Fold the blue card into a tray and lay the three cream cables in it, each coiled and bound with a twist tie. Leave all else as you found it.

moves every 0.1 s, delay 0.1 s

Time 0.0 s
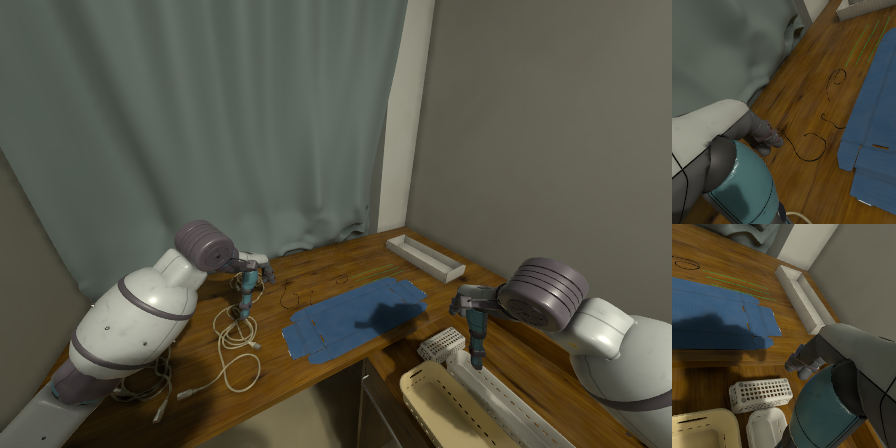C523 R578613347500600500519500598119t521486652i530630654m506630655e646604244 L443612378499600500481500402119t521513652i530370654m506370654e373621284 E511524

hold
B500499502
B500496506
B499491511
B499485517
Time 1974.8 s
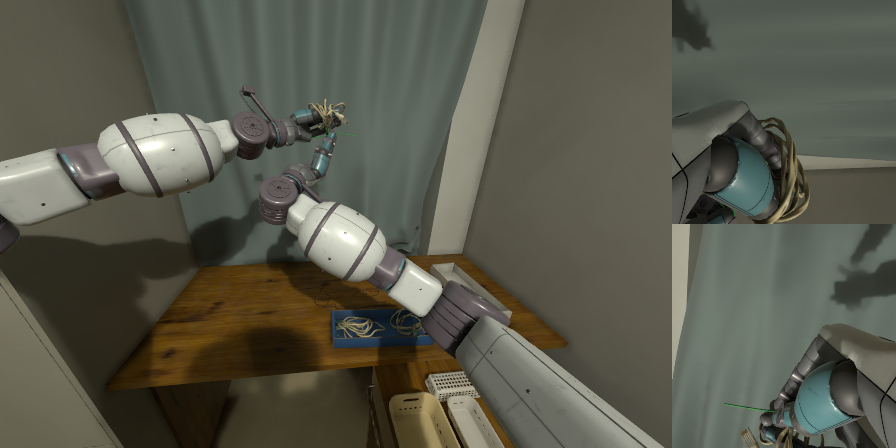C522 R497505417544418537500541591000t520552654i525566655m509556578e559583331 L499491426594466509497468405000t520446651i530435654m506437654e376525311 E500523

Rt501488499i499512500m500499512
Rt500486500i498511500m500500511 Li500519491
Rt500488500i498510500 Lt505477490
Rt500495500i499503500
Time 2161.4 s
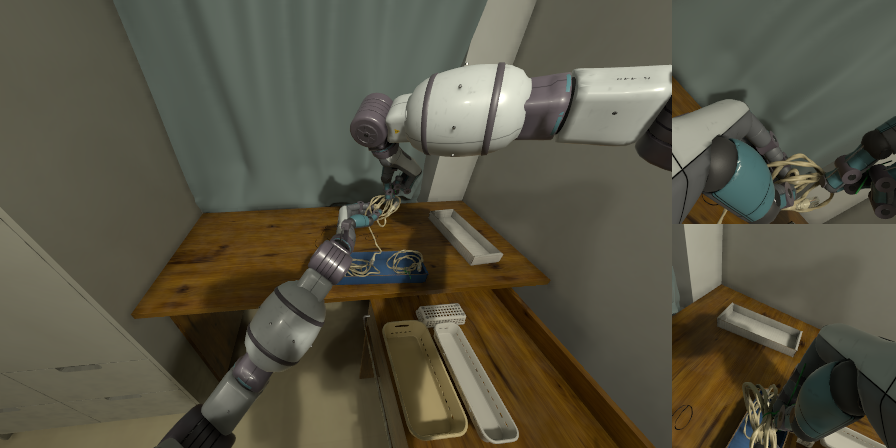C535 R542580402489597521599508513000t518550653i525562654m509556579e609510317 L531595398587505548548501413000t523449651i529431653m506430653e431650274 E500536

hold
Rt507530487i505474488
Rt506519492i503485493m500499503
Rt504497498i499509500m500498509
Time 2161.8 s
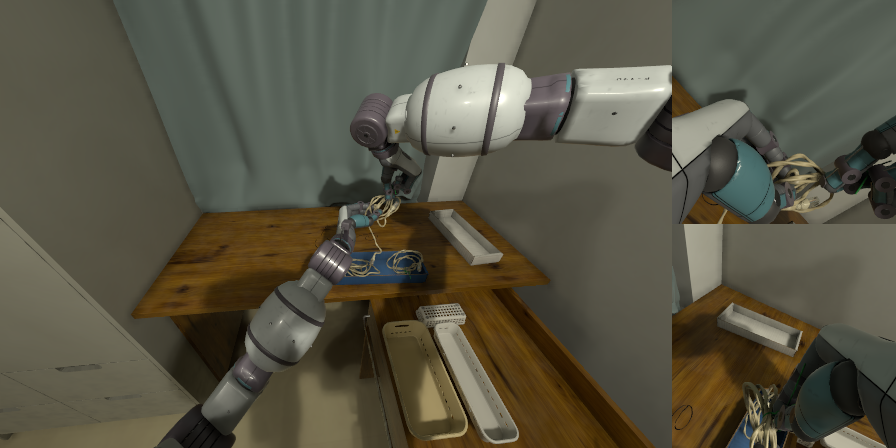C535 R542580402489597521599508513000t518550653i525562654m509556579e609510317 L531595398587505548548501413000t523449651i529431653m506430653e431650274 E500536

Rt504483500i497521501m500500510
Rt503479500i496525501m500500508
Rt502479501i497518501m500500506
Rt500492501i499507500m500500503
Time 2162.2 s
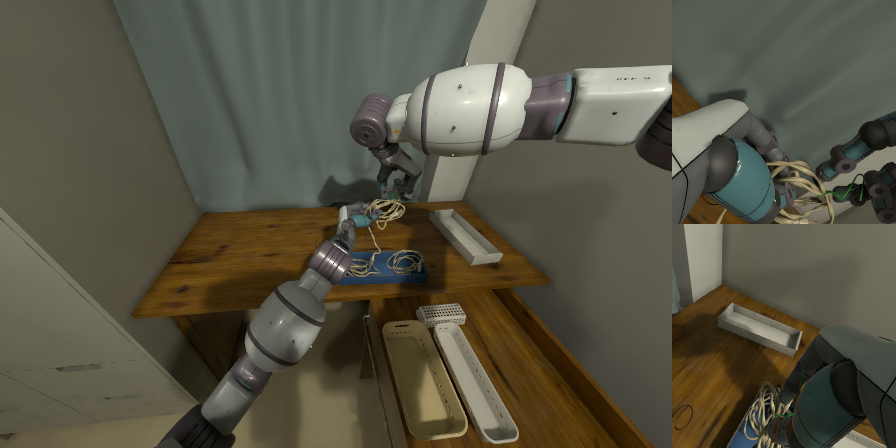C535 R542580402489597521599508513015t521534653i523583655m509555590e609510317 L531595398587505548548501412000t523449651i529431653m506430653e431650274 E500536

Rm500500502
Rt500502500i500499500m500500501
hold
hold
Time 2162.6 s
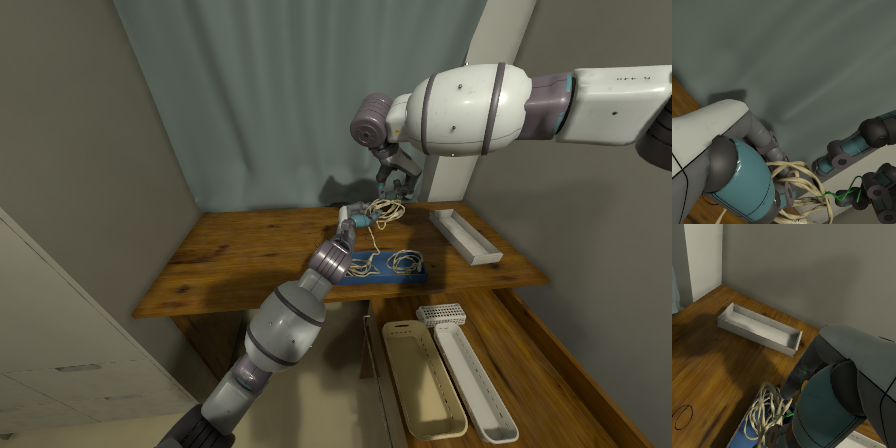C535 R542579402489597521599508513021t522529654i522586655m509555592e609510317 L531595398587505548548501412000t523449651i529431653m506430653e431650274 E500536

hold
hold
hold
hold
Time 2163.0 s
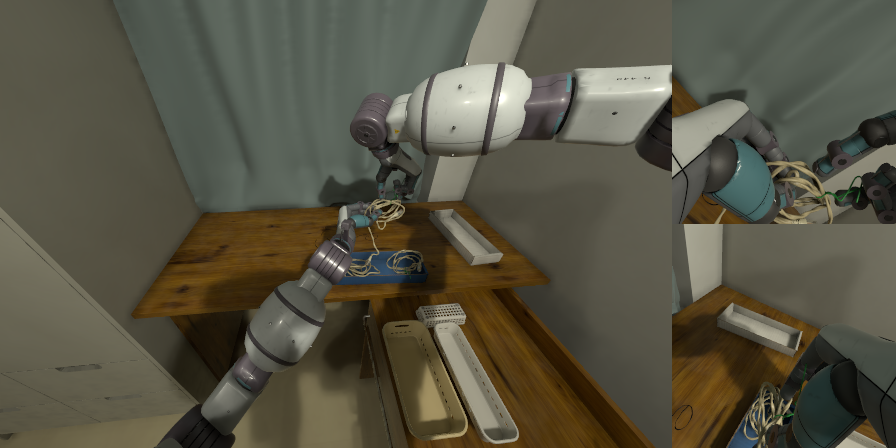C535 R542580402489597521599508513020t522530653i523586655m509555592e609510317 L531595398587505548548501412000t523449651i529431653m506430653e431650274 E500536

hold
hold
hold
hold
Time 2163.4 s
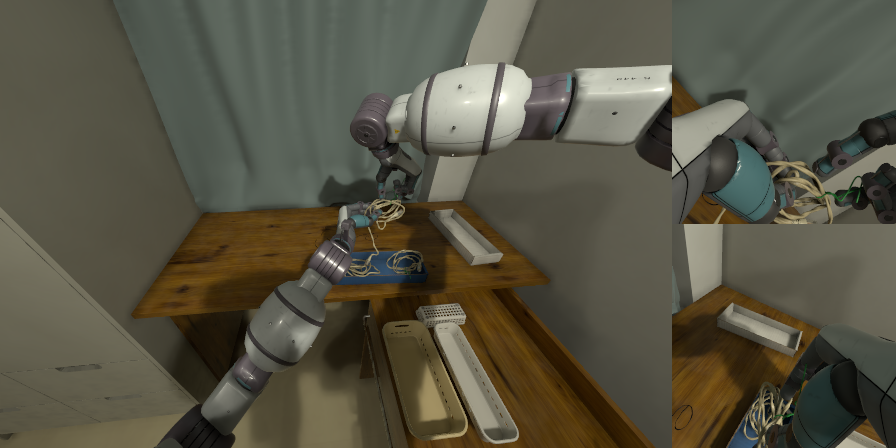C535 R542580402489597521599508513020t522530653i523586655m509555592e609510317 L531595398587505548548501412000t523449651i529431653m506430653e431650274 E500536

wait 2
R500497500
R500493500
R501491500
R501491499
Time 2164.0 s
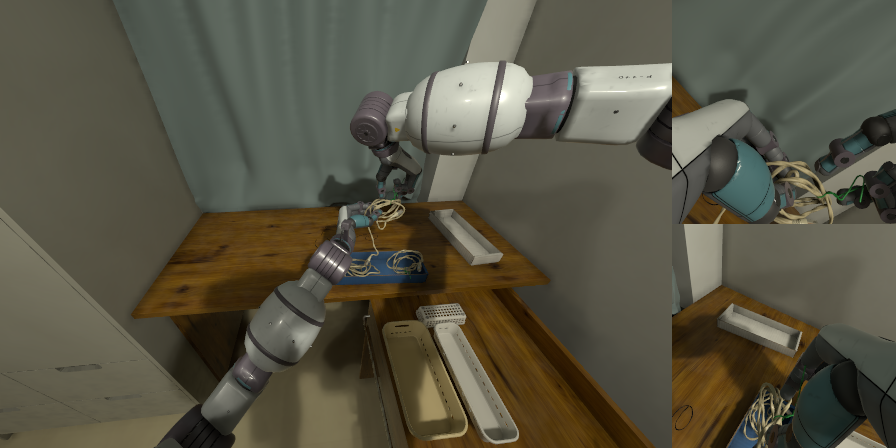C535 R542578402489597521599508513020t522530653i523586655m509555592e609509317 L531595398587505548548501412000t523449651i529431653m506430653e431650274 E500536

R501491499
R501491499
hold
R500498500
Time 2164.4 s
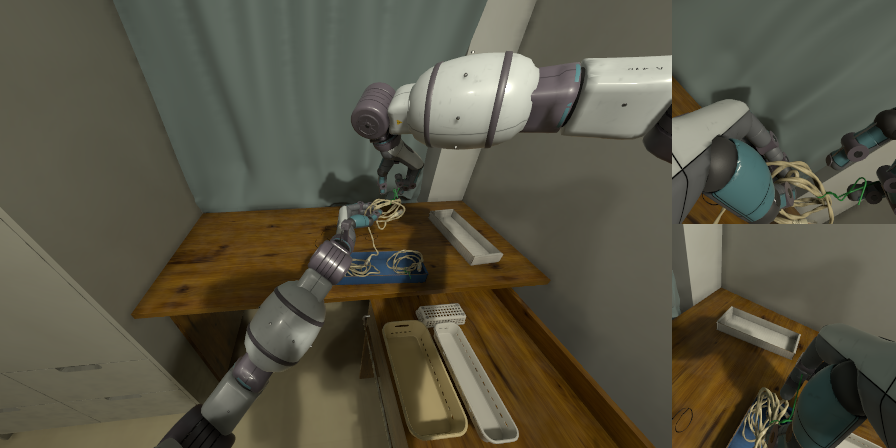C535 R542575401489597521599508513020t522530653i523586655m509555593e609508316 L531595398587505548548501412000t523449651i529431653m506430653e431650274 E500536

hold
hold
R501492498
R502484496
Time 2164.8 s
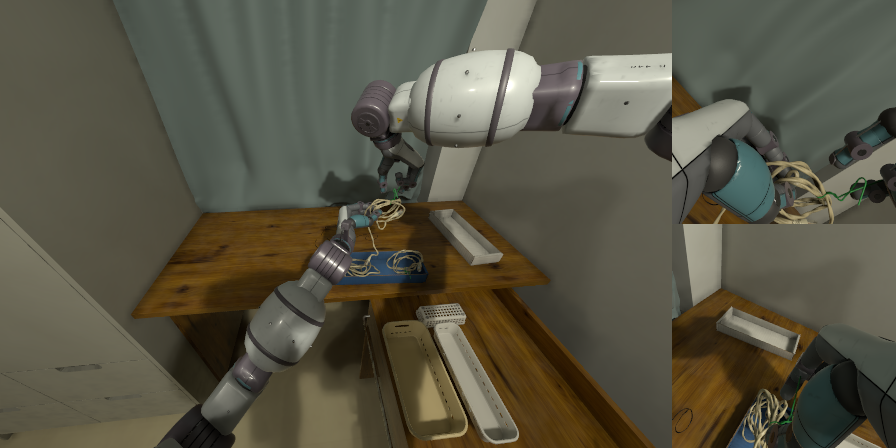C535 R542574401489597521599508513020t522530653i523586655m509555593e609508316 L531595398587505548548501412000t523449651i529431653m506430653e431650274 E500536

R502479496e502488494
R502481495e501487494
R502482496500502500500e497482494
R502484496499505501500e494479494
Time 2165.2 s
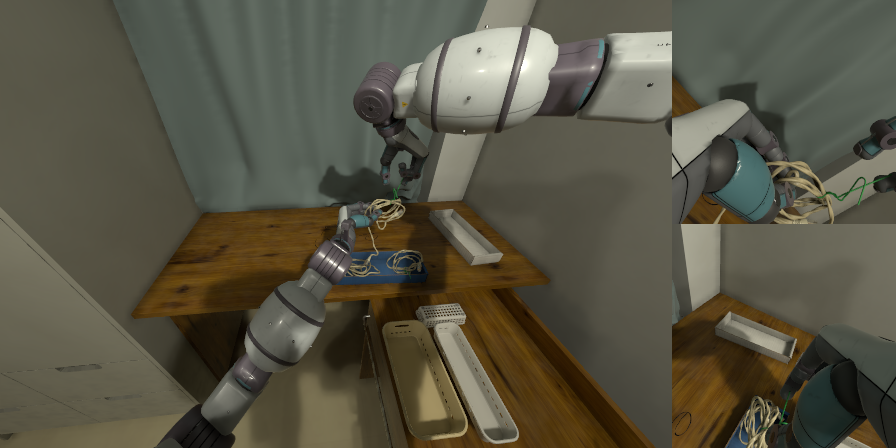C535 R543566399489597521599508513020t522530653i523586655m509555593e610503314 L531595398587505548548501412000t523449651i529431653m506430653e431650274 E500536

R501486497500509503500e494484496
R501489498500513505500e493485497
R502494499500518506500e490486499
R502498499500523507500e490492502
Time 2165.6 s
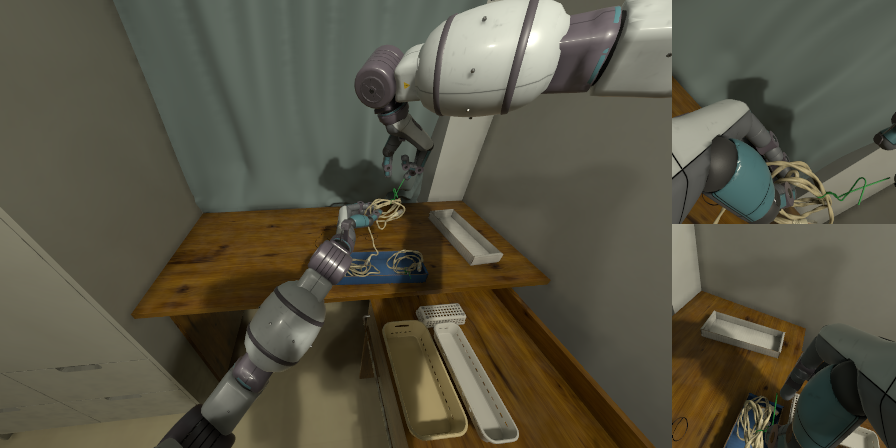C535 R544561398487596523599514498020t522530653i523586655m509555593e608496312 L531595398587505548548501412000t523449651i529431653m506430653e431650274 E500536

R500500499500526509500
R500502499500527509500
R500501499500527509500e498511507 L500500500
R500500499500527509500
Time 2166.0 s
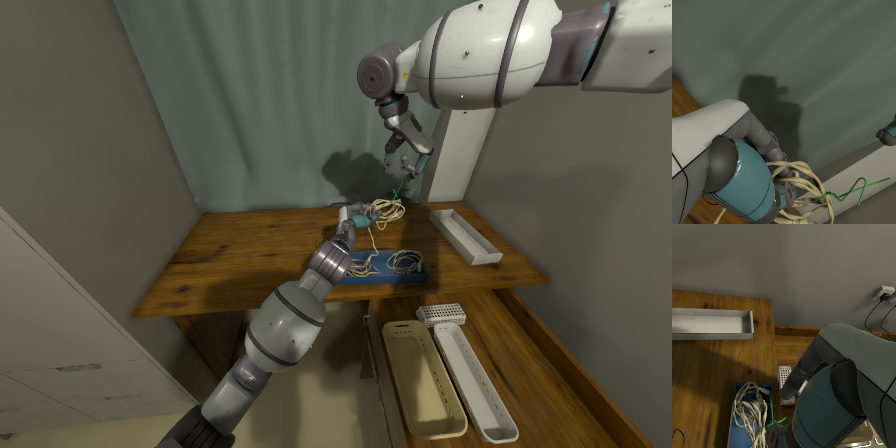C535 R544560398485594529589526462020t522530653i523586655m509555593e605496313 L531595398587505548548501413000t523449651i529431653m506430653e431650274 E500536

R501502499500527508500
R500499499501527508500
R499500499501527508500
R499501499501527508500
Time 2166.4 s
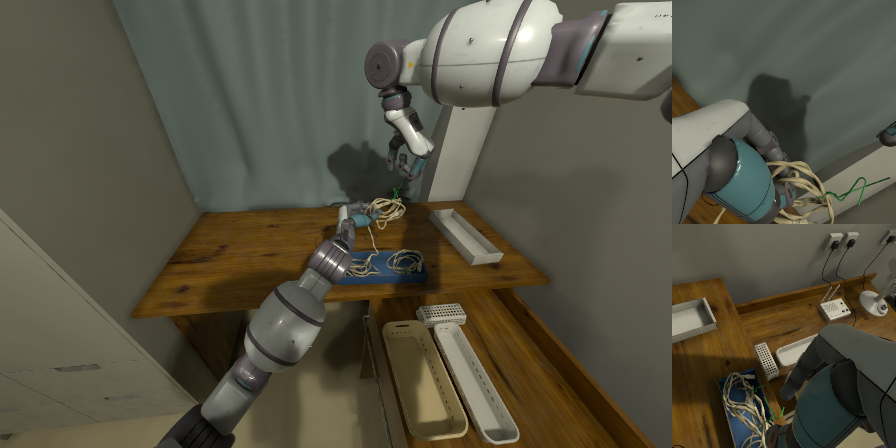C535 R544560398487592536563536431020t522530653i523585655m509555593e605499314 L531594398587505548548501412000t523449651i529431653m506430653e431650274 E500536

R499501499501527508500
R500502499502527508500
R500501500502527508500
R500500499501528507500
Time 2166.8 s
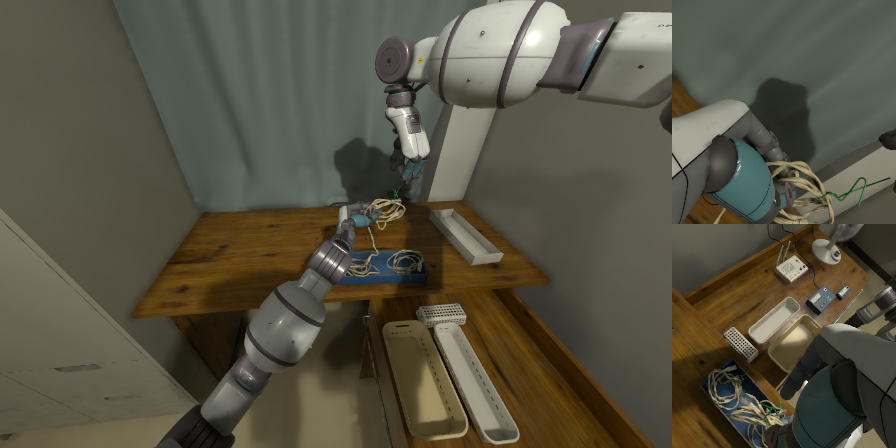C535 R544561397492590543527543414020t522530653i523585655m509555593e608502314 L531595398587505548548501412000t523449651i529431653m506430653e431650274 E500536

R499500499501528507500e507502497
R498501500502527507500
R499500500502527506500
R500500500501528506500
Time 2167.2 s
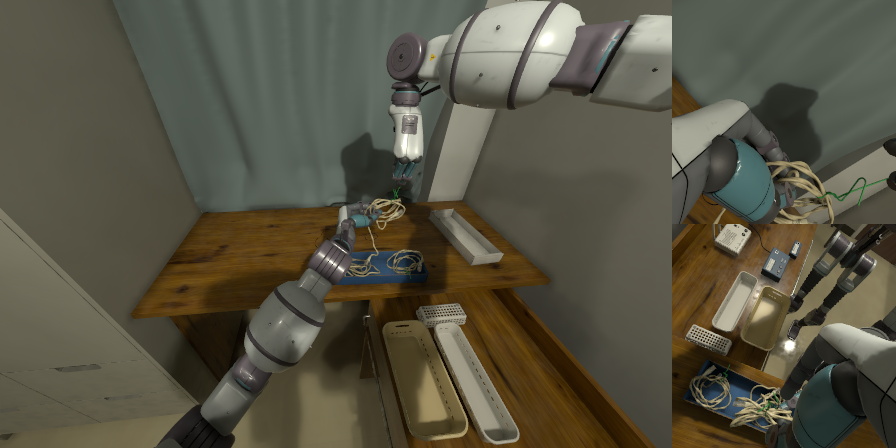C535 R544561398500589546492546411020t522530653i523585655m509555593e611503313 L531594398587505548548501412000t523449651i529431653m506430653e431650274 E500536

R499501501501528506500e509500494
R499501501502528506500
R499500501502528506500
R499500500501528506500
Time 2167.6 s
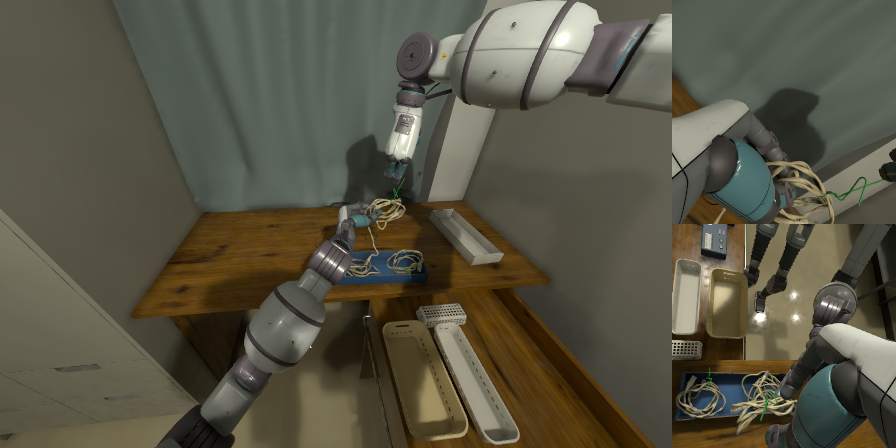C535 R544561398514588545449545427020t522530653i523585655m509555593e614503311 L531594398587505548548501412000t523449651i529431653m506430653e431650274 E500536

R500501501501527506500e508496493
R500501501501527505500
R500500502500528505500
R500501502500528505500
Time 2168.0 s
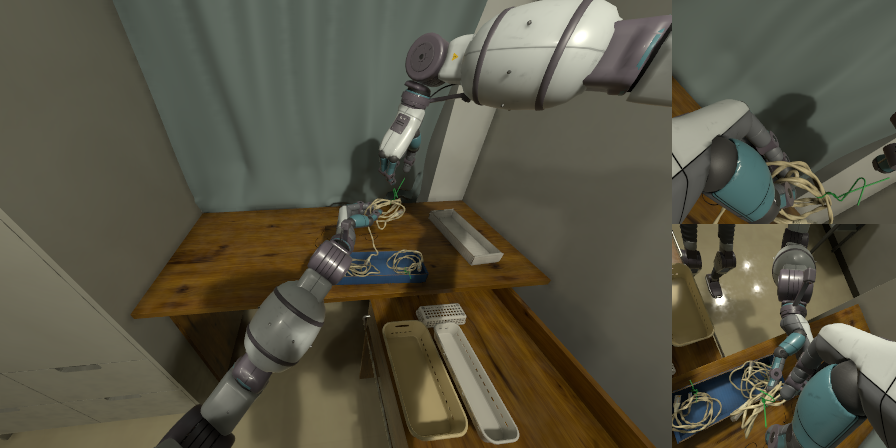C535 R544561398523589540424542450020t522530653i523585655m509555593e618501308 L531594398587505548548501412000t523449651i529431653m506430653e431650274 E500536

R500500502500528505500
R500499501500528505500
R500500501500528504500
R500500502500526504500
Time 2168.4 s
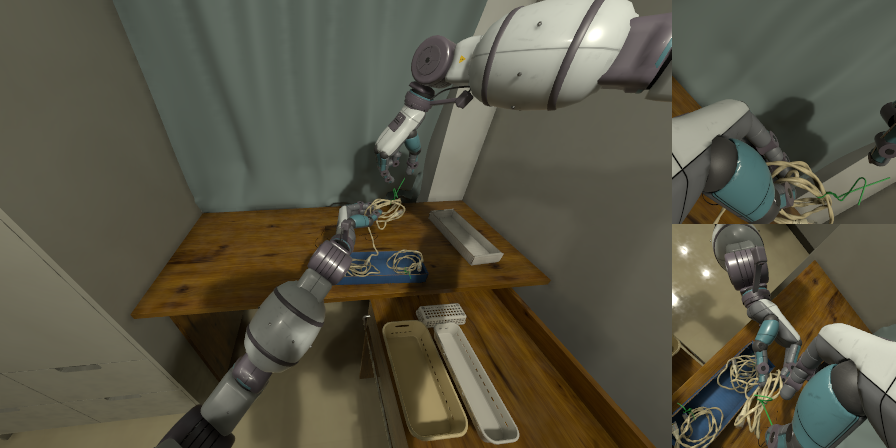C535 R544562398531591526407535490020t522530653i523585655m509555593e620500305 L531595398587505548548501412000t523449651i529431653m506430653e431650274 E500536

R500500501500517503500
hold
hold
hold
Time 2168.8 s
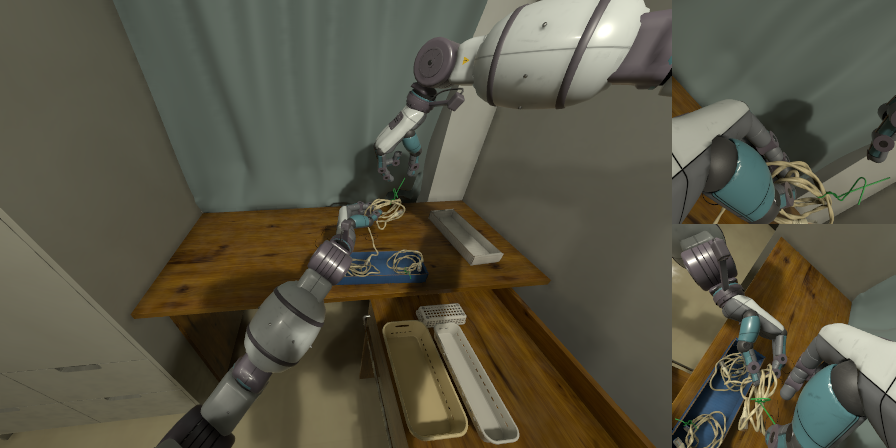C535 R544562399533592519406532509020t522530653i523585655m509555593e621498303 L531595398587505548548501412000t523449651i529431653m506430653e431650274 E500536

R500505499e499498500
R499511499
R499513499
R499514499t499501500i500497500
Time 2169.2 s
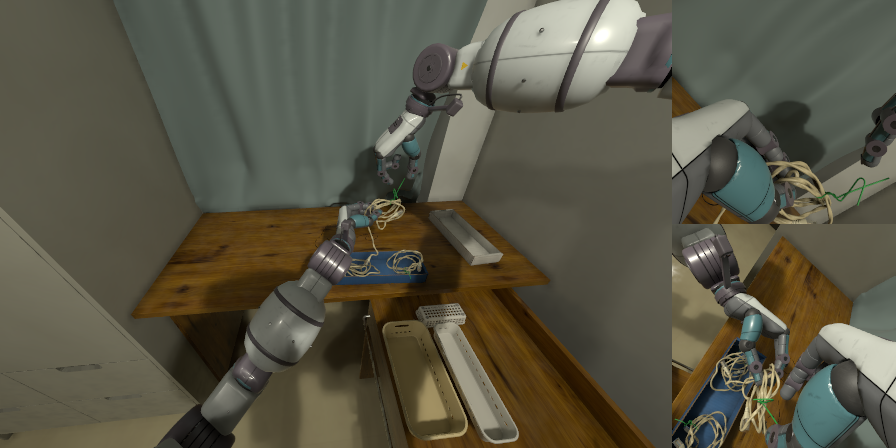C535 R544565399533592519406532509020t522530653i523585655m509555593e621498304 L531595398587505548548501412000t523449651i529431653m506430653e431650274 E500536

R499512499t500505500i501494500
R499511499i501493500
R499509499t500505500i501493500
R499507499t499504500
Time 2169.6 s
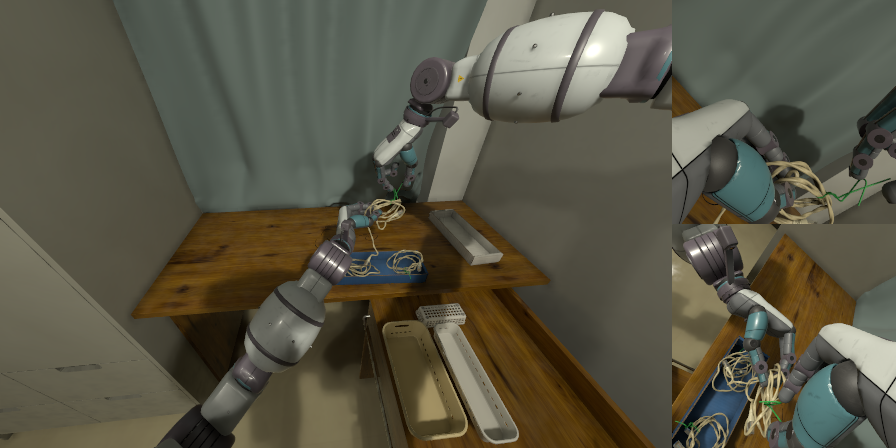C535 R544570398533592519406532508012t522534653i523580655m509555593e622500304 L531595398587505548548501412000t523449651i529431653m506430653e431650274 E500536

R499506500t500504500
R499506500t500499500i500498500
R499506500t501505499i501493498m500500499
R499505500t500502500i500501500m500500501
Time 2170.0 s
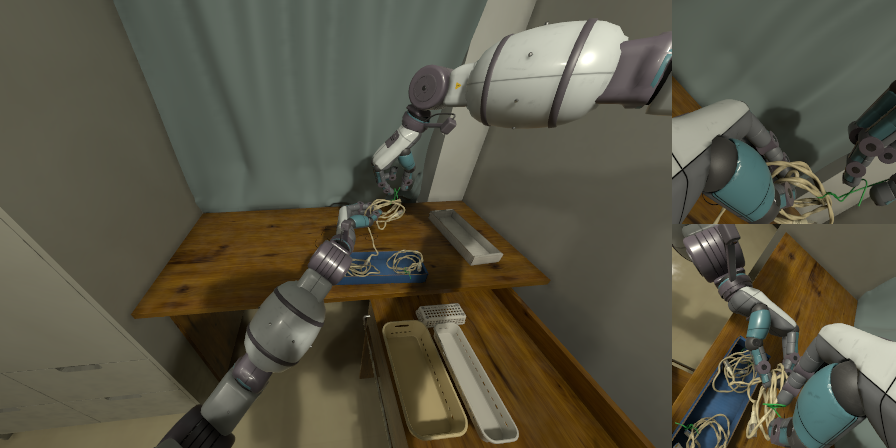C535 R543572398533592519406532508008t521537653i524576655m509555593e622501305 L531595398587505548548501412000t523449651i529431653m506430653e431650274 E500536

R499505500i500502500
R499506500m500500501
R499506500
R499506500
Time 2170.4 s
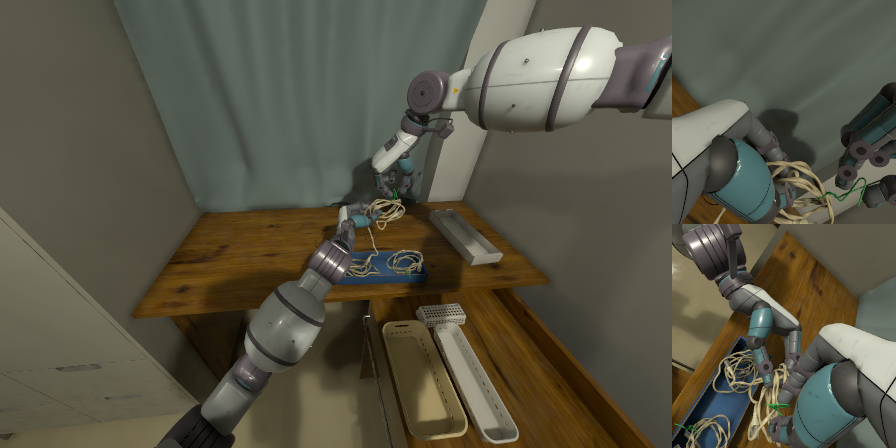C535 R543574398533592519406532509005t522540653i524576655m509555593e622502305 L531595398587505548548501412000t523449651i529431653m506430653e431650274 E500536

R499506499
R499506499
hold
hold
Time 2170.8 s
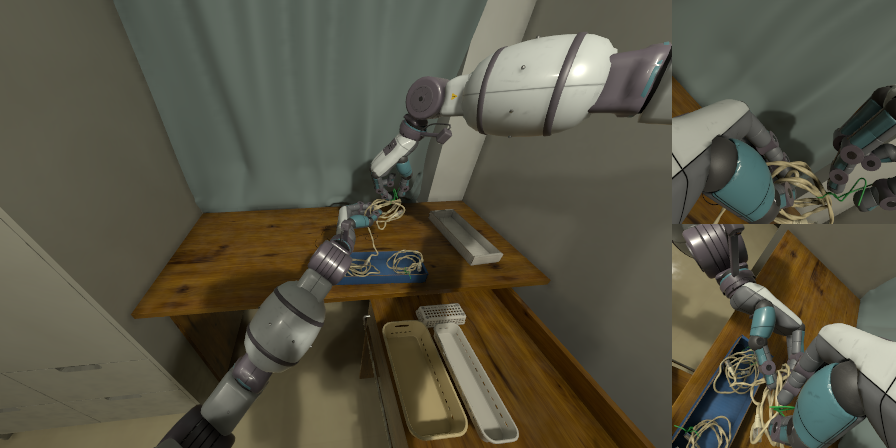C535 R543577398533592519406532509006t522539653i524576655m509555593e622503305 L531595398587505548548501412000t523449651i529431653m506430653e431650274 E500536

hold
Rt500502500i500498500
Rt500505500i500495500
Rt500505500
Rt500505500i501495500
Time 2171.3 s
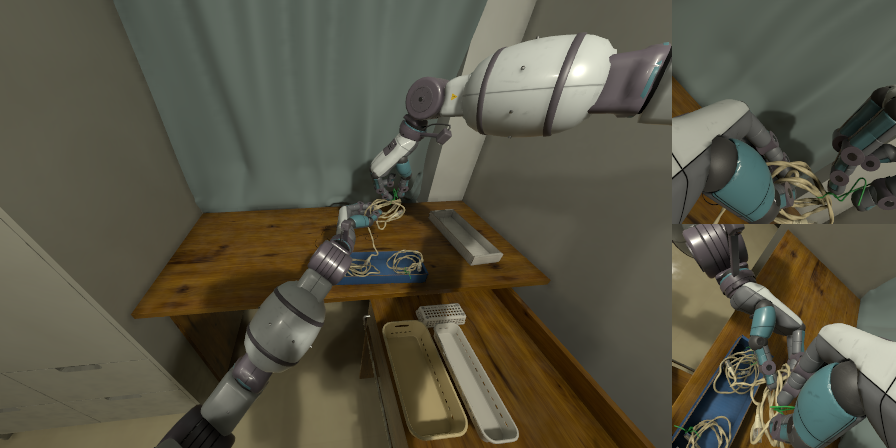C535 R543577398533592519406532508003t522541653i524575655m509555593e622503306 L531595398587505548548501412000t523449651i529431653m506430653e431650274 E500536

Rt500505500i501495500
Rt500504500i501495500
Rt499505500i500495500
Rt499505500i500494500
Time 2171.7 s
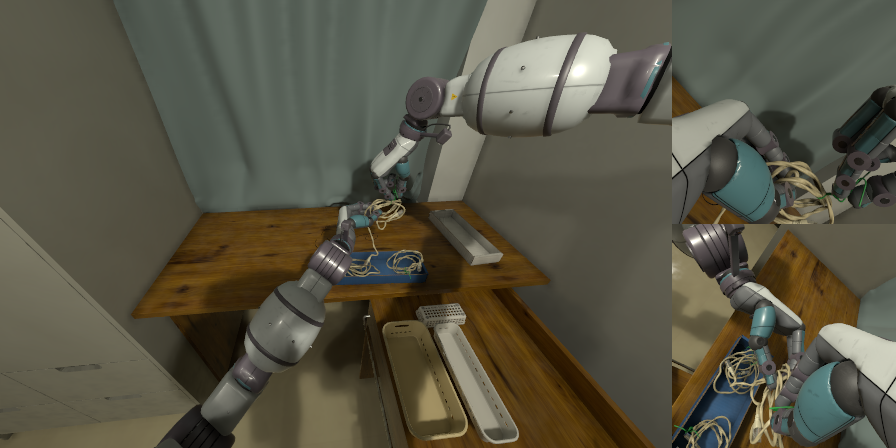C535 R543577398533592519406532508000t522547653i525569655m509555593e622503305 L531595398587505548548501412000t523449651i529431653m506430653e431650274 E500536

Rt500505500i501494499
Rt500507499i501494498
Rt500509497i501492497m500500499
Rt502519493i503481493m500500496
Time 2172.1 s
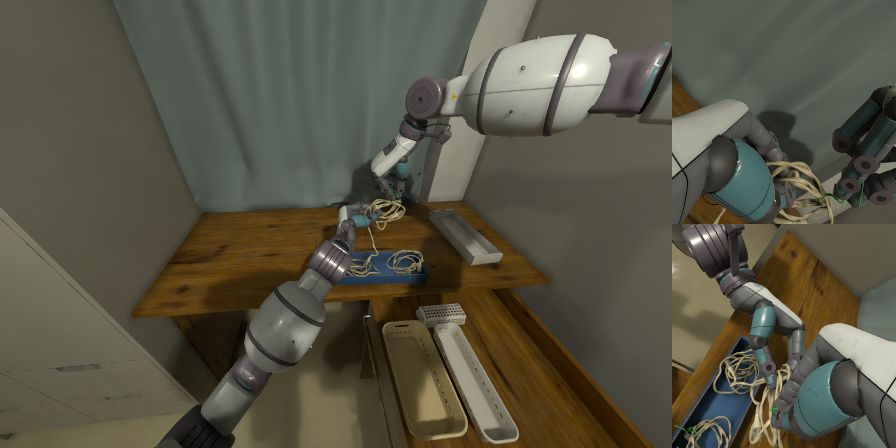C535 R543577398533592519406532508000t521550654i525566655m509555593e622503305 L531595398587505548548501412000t523449651i529431653m506430653e431650274 E500536

Rt503528488i505471488
Rt504530487i506469486m500500496
Rt504531486m500500496
Rt504532486i506469485m500500496
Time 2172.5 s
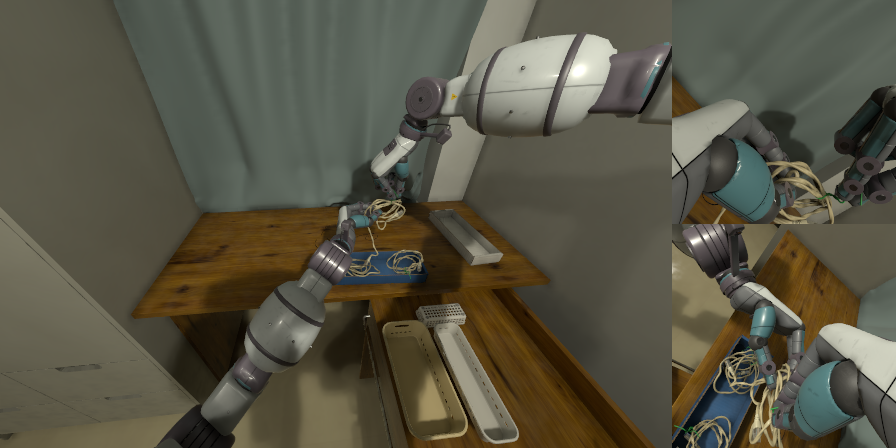C535 R543577398533592519406532508000t521550654i525564655m509555589e622503305 L531595398587505548548501412000t523449651i529431653m506430653e431650274 E500536

Rm500500496
Rm500500496
Rm500500496
Rm500500496
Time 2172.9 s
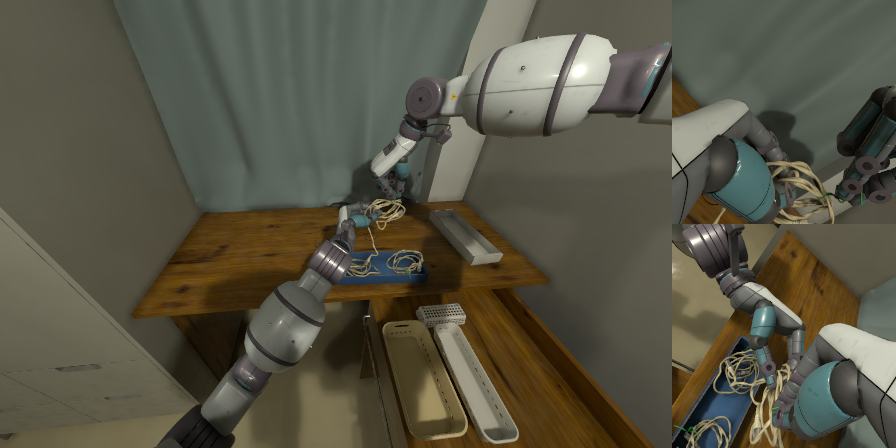C535 R543577398533592519406532508000t521551654i525564655m509555584e622503305 L531595398587505548548501412000t523449651i529431653m506430653e431650274 E500536

Rm500500496
R500501500m500501497
hold
hold
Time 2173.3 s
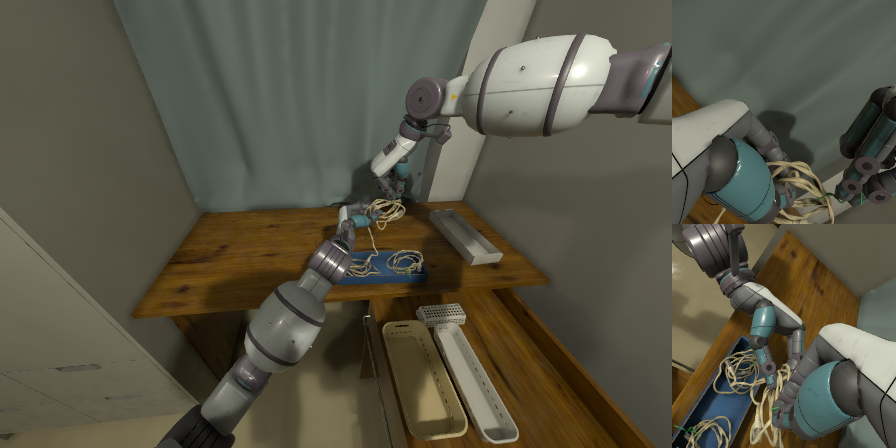C535 R543577398533592519406532508000t521551654i525564655m509555579e622503306 L531595398587505548548501412000t523449651i529431653m506430653e431650274 E500536

R500500499
hold
hold
hold
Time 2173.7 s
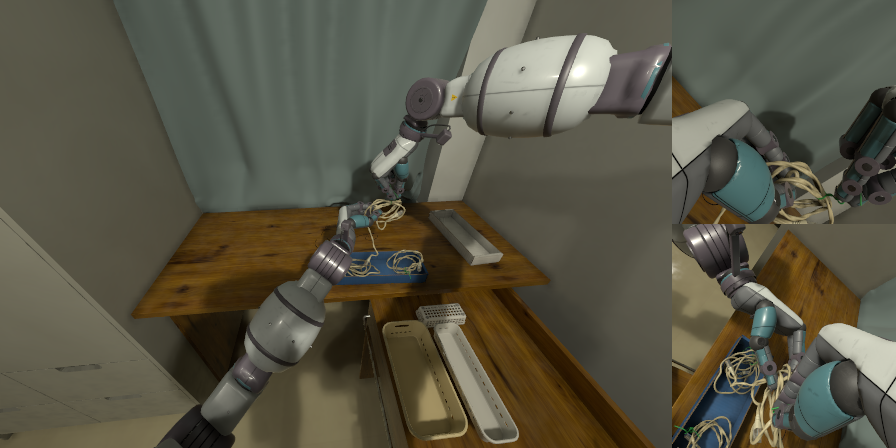C535 R543577398533592519406532508000t521551654i525564655m509556579e622503305 L531595398587505548548501412000t523449651i529431653m506430653e431650274 E500536

R499500499501487496500 L500500502500502499500
R499499498502475492500 L500500503501504499500
R498499498502469491500 L499500504502504500500
R498499499502468490500e490499507 L499500503502505500500
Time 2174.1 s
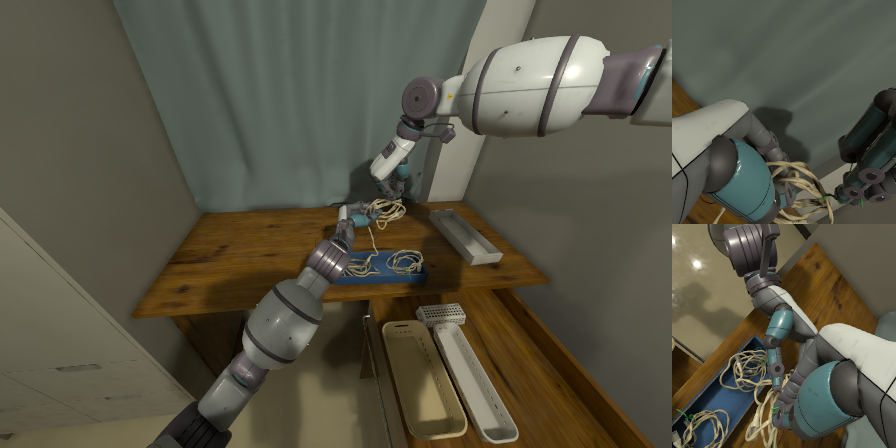C535 R542577398534590527407537493000t521551654i525564655m509556579e621504307 L531595399589504546546501411000t523449651i529431653m506430653e429649275 E500536

R499501498502468490500 L500499503502505500500
R500499497502469490500 L500498503502505500500
R501501497501469489500 L501501502501505500500
R501500498501469489500 L500500503502505500500
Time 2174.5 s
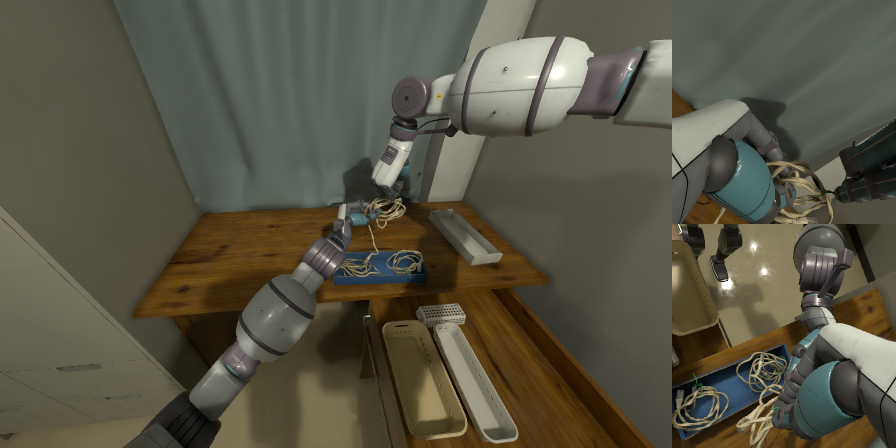C535 R542577398529584547430552451000t521551654i525564655m509556579e618504309 L531595400592503539539503408000t523449651i529431653m506430653e424646278 E500536

R500500498501469489500 L499499504502505500500
R501500498501469488500e492494503 L499500503502505500500
R501500498501470488500 L500500503502505500500
R502500498501470488500 L501499503502505500500
